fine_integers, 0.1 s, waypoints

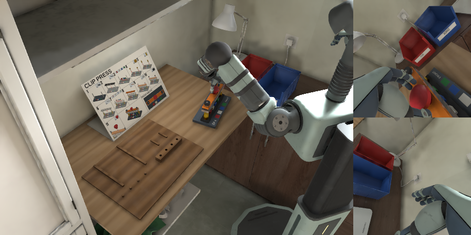R 427 -349 318, 0 0 -100, 100 0 0, 81, tips 13 -10 103, 18 89 104, 3 90 105, -11 90 102. L 528 225 149, 0 -1 -100, -71 71 -1, 50, tips 13 -8 104, 20 -71 105, 5 -70 105, -9 -34 55. Base. Camera -574 757 1091, 70 -21 -69, -30 -95 0
42733,-34929,31765,-22211,-22212,28,8060,1255,-1037,10329,1774,8899,10427,331,8962,10528,-1054,8990,10218,52779,22510,14851,12056,-28994,169,5031,1254,-770,10446,2013,-7093,10531,479,-7028,10535,-850,-3402,5509,0,0,0

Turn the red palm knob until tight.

42750,-34895,31764,-22220,-22210,34,8060,1251,-1032,10330,1776,8897,10428,329,8961,10529,-1056,8988,10219,52757,22539,14764,11934,-29059,178,4263,1254,-1270,10446,2013,-6593,10531,579,-6528,10535,-848,-3402,5496,-16,-14,1
